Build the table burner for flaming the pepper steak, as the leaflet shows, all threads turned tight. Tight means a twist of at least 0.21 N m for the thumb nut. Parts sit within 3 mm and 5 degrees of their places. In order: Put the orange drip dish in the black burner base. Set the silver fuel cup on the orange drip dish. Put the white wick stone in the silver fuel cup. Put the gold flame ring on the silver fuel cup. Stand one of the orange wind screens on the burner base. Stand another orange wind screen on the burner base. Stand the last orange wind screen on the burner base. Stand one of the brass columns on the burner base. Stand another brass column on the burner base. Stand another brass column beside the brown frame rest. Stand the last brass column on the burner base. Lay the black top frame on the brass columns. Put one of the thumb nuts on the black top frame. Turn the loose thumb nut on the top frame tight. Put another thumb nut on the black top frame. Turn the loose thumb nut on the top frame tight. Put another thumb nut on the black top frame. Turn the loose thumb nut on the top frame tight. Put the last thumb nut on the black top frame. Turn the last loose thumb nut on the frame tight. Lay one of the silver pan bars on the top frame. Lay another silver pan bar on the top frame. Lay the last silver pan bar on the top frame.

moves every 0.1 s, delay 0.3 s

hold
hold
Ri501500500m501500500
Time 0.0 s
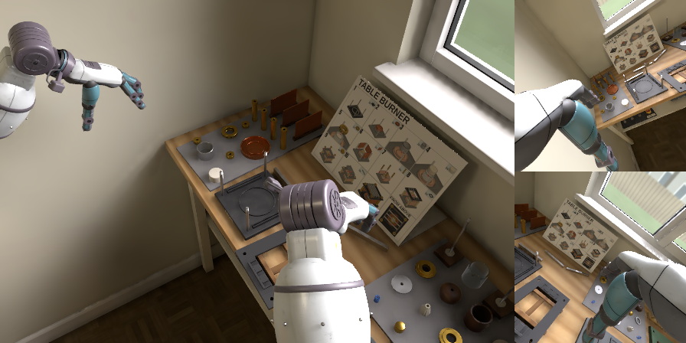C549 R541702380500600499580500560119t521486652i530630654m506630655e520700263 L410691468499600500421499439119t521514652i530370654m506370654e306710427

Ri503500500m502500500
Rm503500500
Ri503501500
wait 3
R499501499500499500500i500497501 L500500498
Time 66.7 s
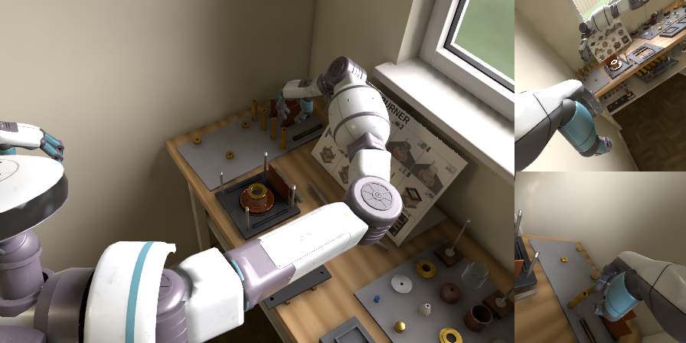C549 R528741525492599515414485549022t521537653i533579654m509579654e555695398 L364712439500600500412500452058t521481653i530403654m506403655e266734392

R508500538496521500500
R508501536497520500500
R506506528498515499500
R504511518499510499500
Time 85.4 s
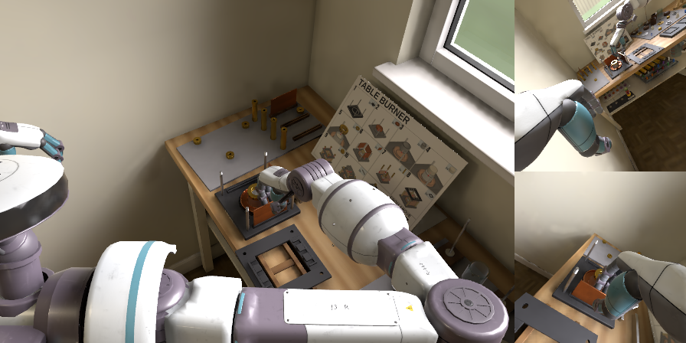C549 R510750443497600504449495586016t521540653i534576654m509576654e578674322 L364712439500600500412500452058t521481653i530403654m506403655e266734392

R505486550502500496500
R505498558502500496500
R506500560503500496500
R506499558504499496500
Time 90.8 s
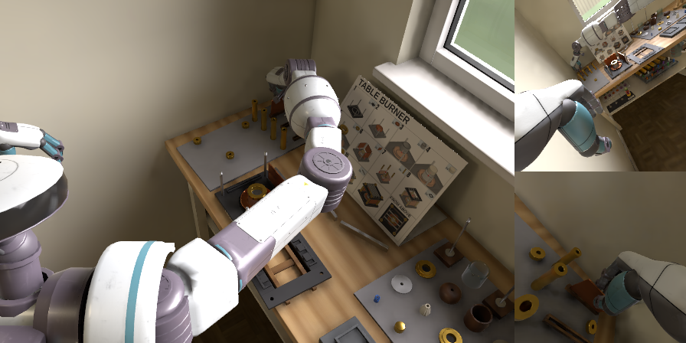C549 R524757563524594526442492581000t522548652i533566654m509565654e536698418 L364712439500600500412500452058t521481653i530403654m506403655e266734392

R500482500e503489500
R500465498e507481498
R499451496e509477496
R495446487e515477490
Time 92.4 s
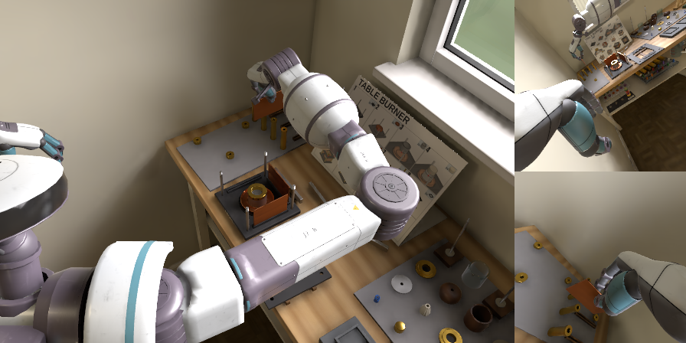C549 R507724519525593527444491582000t521548652i534566654m507565654e565682384 L364712439500600500412500452058t521481653i530403654m506403655e266734392

R478491445e512492471
R479495445e511495471
R479504445499501500500e509499473
R483521455e508502476
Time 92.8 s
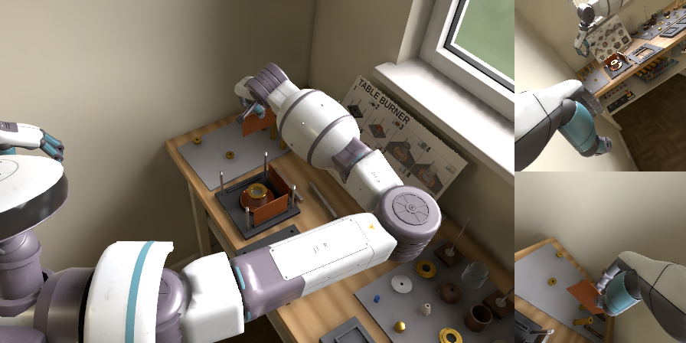C549 R499721497525593526445492583000t521548652i533566654m507565654e570679372 L364712439500600500412500452058t521481653i530403654m506403655e266734392

R488539470t502527489
R495555485
R498558495
R500552499
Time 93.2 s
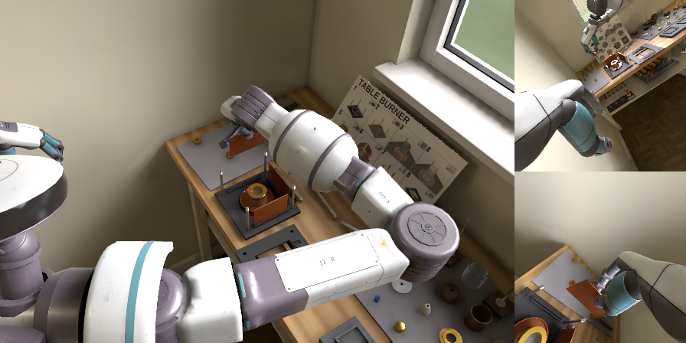C549 R491724478526593526446491584000t521548652i533566654m507565654e573680362 L364712438500600500412500452058t521481653i530403654m506403655e266734392

R500539499
R499524499
hold
R500502500
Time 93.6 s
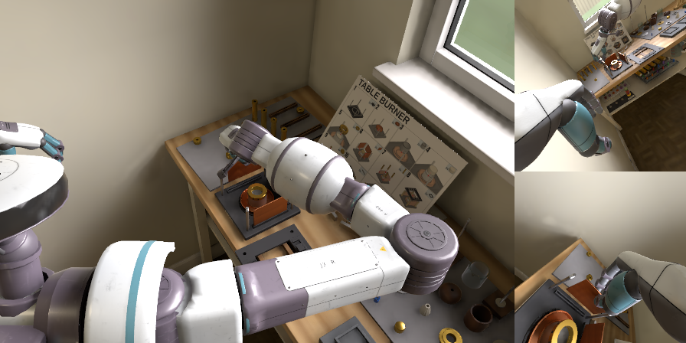C549 R490746475525594525446492584000t521548652i533566654m507565654e573685362 L364712439500600500412500452058t521481653i530403654m506403655e266734392

hold
hold
hold
R500498501497499502500
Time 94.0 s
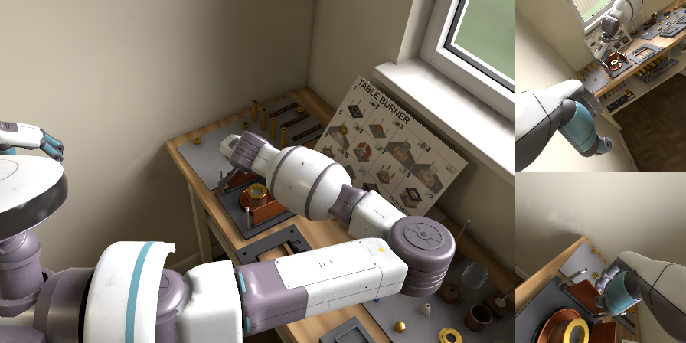C549 R490750475525594525446492584000t521548652i533566654m507565654e573686362 L364712439500600500412500452058t521481653i530403654m506403655e266734392

R501496502495498504500
R502495504494497505500
R501496503495497506500
R501499502496498504500
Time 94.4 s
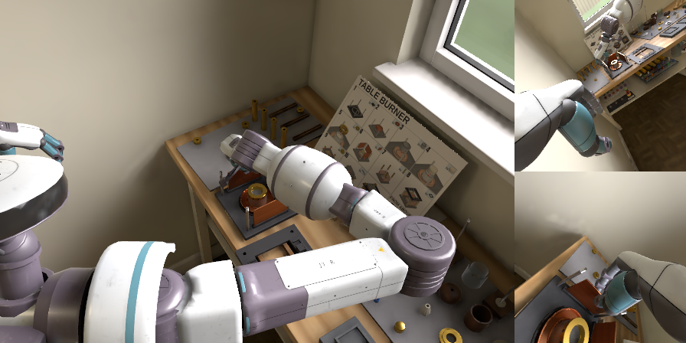C549 R490749475522595522445494583000t521548652i533566654m507565654e573686362 L364712439500600500412500452058t521481653i530403654m506403655e266734392

R500501501
hold
R499501501
R499501501
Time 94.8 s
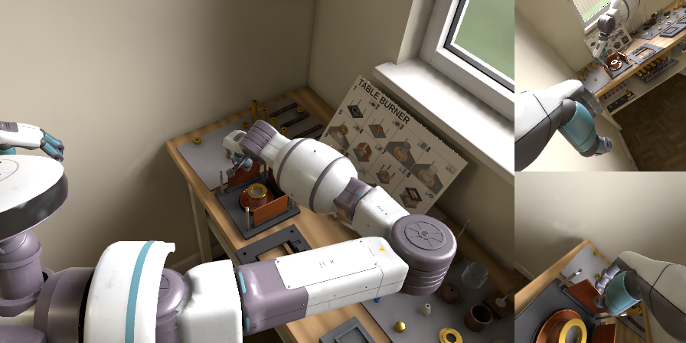C549 R490749476517597517443495582000t521548652i533566654m507565654e573685362 L364712439500600500412500452058t521481653i530403654m506403655e266734392

R499502501t501527488
R500502500
hold
R500500499
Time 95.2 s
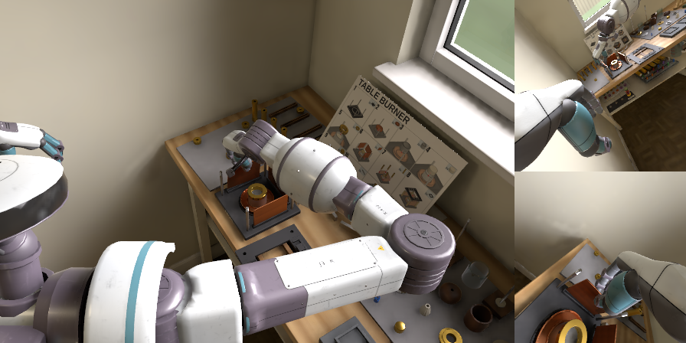C549 R490750476517597517443495582000t521548652i533566654m507565654e573685363 L364712439500600500412500452058t521481653i530403654m506403655e266734392

R500500499
hold
hold
hold
R502500500501500500500
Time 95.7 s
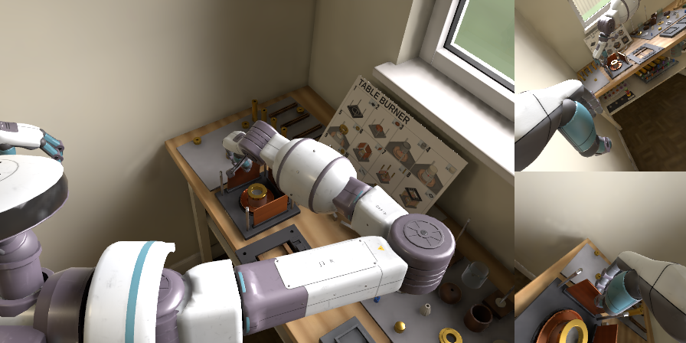C549 R490750476517597517443495582000t521548652i533566654m507565654e573686362 L364712439500600500412500452058t521481653i530403654m506403655e266734392

R503501501
R502503500502500498500
R499504499503500496500e498498504
R496505498503500495500
R496504498503500495500
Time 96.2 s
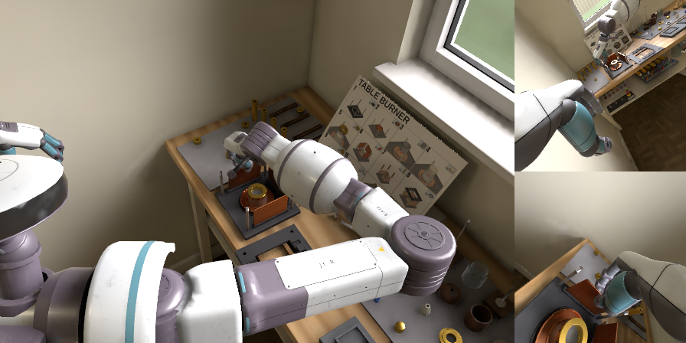C549 R491751476517597519443495582000t521549652i533566654m507565654e573686362 L364712439500600500412500452058t521481653i530403654m506403655e266734392

R497505498502500496500
R499504498
R500503499
hold
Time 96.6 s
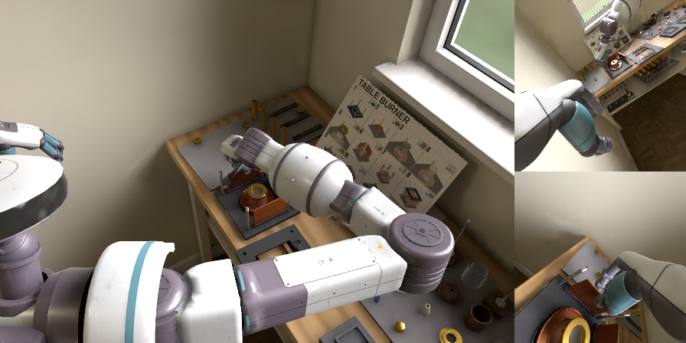C549 R490753476524595522443495582000t521549652i533566654m507565654e573686363 L364712439500600500412500452058t521481653i530403654m506403655e266734392

Rt500526488i497485493m501486492
hold
Rt500526489m499487493
R500501499t499521492i497488495m497493497
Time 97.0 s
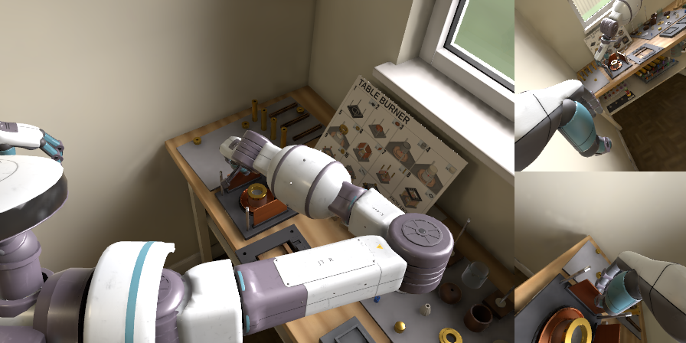C549 R490753475524594523443495582000t521549652i533566654m508565654e573686363 L364712438500600500412500452058t521481653i530403654m506403655e266734392

R501500499t498514495i497492497m498496498
Rt499510497i498493498
Rt499508497i498495498m499496498
Rt499504499i500497499m499498499
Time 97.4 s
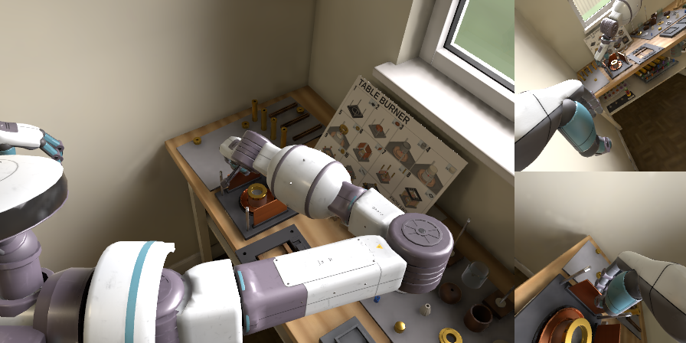C549 R490753475524594523443495582000t520548652i533566654m509565654e573686363 L364712439500600500412500452058t521481653i530403654m506403655e266734392

Rt500501500i501500500m499500500
Rt500501500i501500500m500501500
Rt500500499i500501500
Rt500501499i499500499
hold
Rt500497500i500504500m501504500
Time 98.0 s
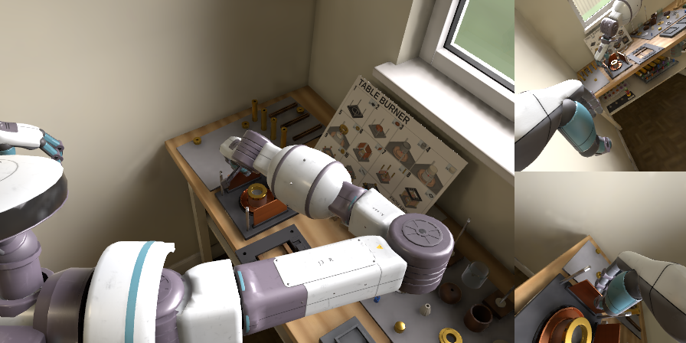C549 R490753475524594522443495582001t520546653i534568655m509567654e573686363 L364712439500600500412500452058t521481653i530403654m506403655e266734392

Rt500492500i500509500m500511500
Rt501491501i500510500m500511500
Rt501495500i500506500m500506500
Rt501500501i500501501
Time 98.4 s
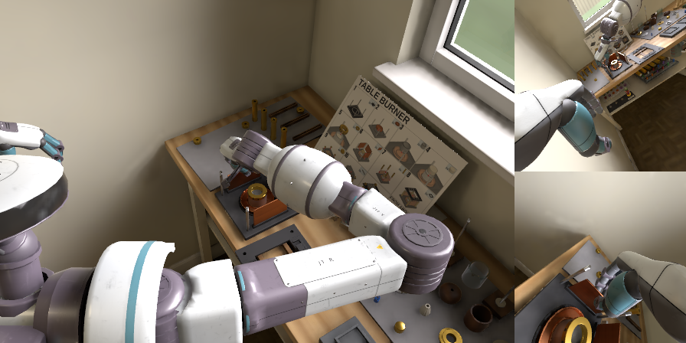C549 R490753475524594522443495582008t520543652i533571654m510571654e573686363 L364712439500600500412500452058t521481653i530403654m506403655e266734392

hold
hold
hold
hold
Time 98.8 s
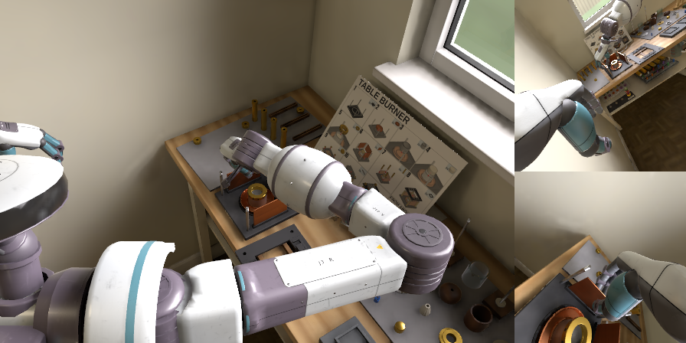C549 R490753475524594522443495582018t521539653i533577655m510577654e573686363 L364712439500600500412500452058t521481653i530403654m506403655e266734392

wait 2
R500500499t500503500i500497500m500499501
Rt500506500i500494500m500496501
Rt500506500m500495500
Rt500501499i500498499m499498499
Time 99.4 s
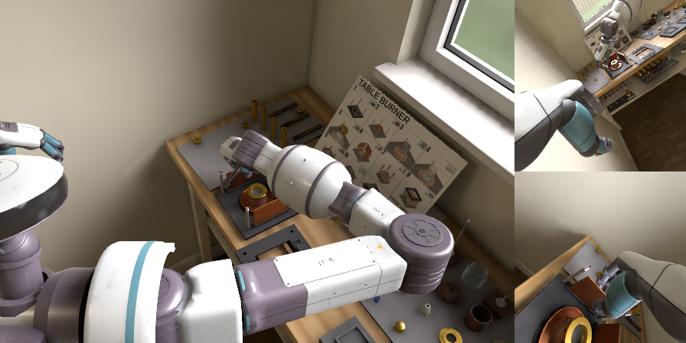C549 R490753475524594522443495582017t521539653i533576655m510577654e573686363 L364712439500600500412500452058t521481653i530403654m506403655e266734392

Rt500504499i500497499m499497499
Rt500501500i500499500m500498500
Rt500501500m500499500
Rt500502500i500499500m500499500
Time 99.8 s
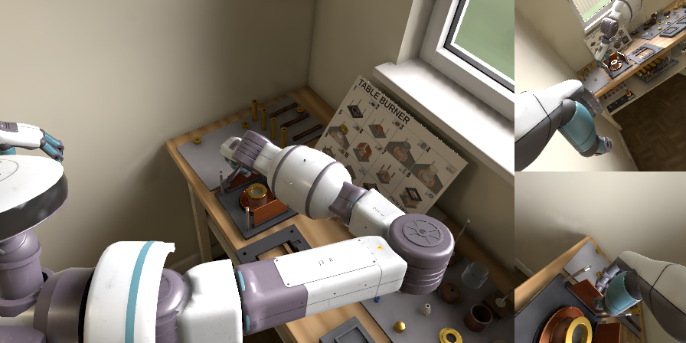C549 R490753475524594522443495582007t522544653i533571654m509573654e573686363 L364712439500600500412500452058t521481653i530403654m506403655e266734392

Rt499500500i501500500m500499500
hold
Rt500497500i500503500m500502500
Rt500494500i499506500m500505500
Rt500494500i499506500m500506500
hold
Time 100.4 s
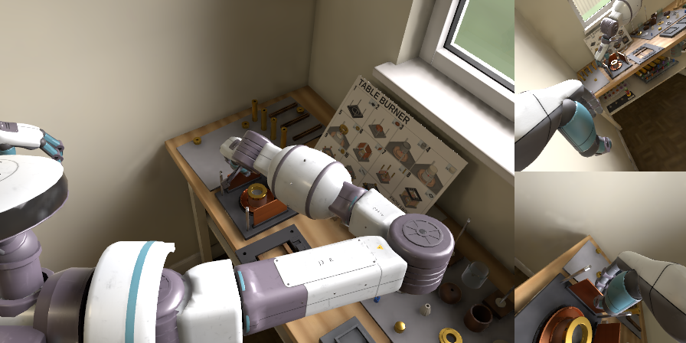C549 R490753475524594522443495582004t521546653i534570655m509571654e573686363 L364712439500600500412500452058t521481653i530403654m506403655e266734392

hold
hold
hold
hold
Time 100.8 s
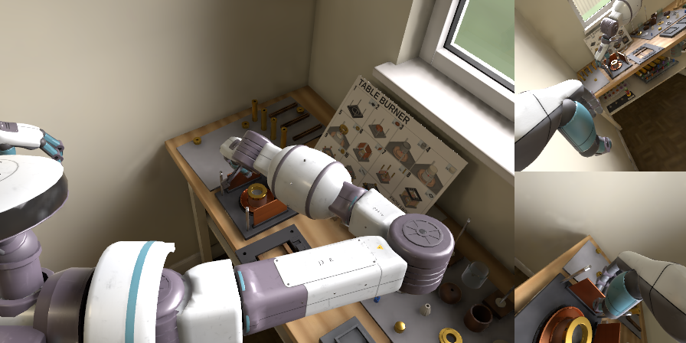C549 R490753475524594522443495582016t521540653i533576655m509577654e573686363 L364712439500600500412500452058t521481653i530403654m506403655e266734392

hold
hold
R500498500
R500489500
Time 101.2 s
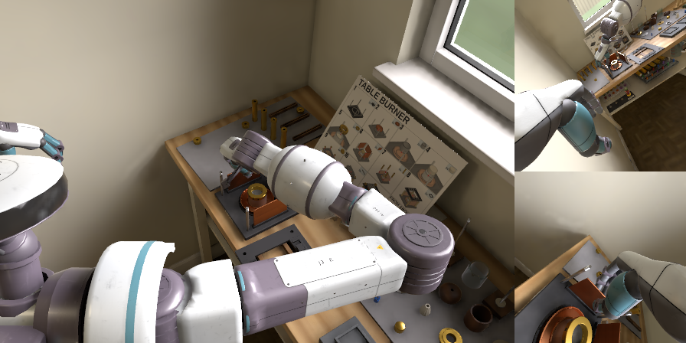C549 R490753475524594522443495582016t521540653i533576655m509577654e573686363 L364712439500600500412500452058t521481653i530403654m506403655e266734392

R501477501
R503464504500503501500
R507459509500508503500t500498500i500502500m500502500
R511469515499513504500t500494500i500505500m500505500
